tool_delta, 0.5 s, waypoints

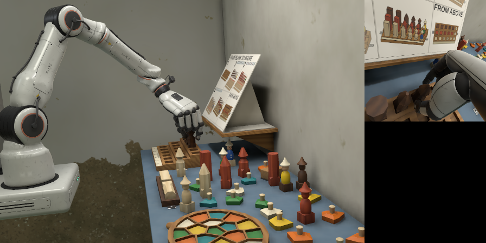R 9 336 1645, 12 98 16, 78 1 -63, 25, tips 21 34 177, 22 99 178, 9 61 102, -14 58 88, -31 56 81. Base. Camera 433, -1 17 99, 100 8 0

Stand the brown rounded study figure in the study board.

R505524423499500502499t500499500i500499500m500500503r500500505l501499503 B500500500
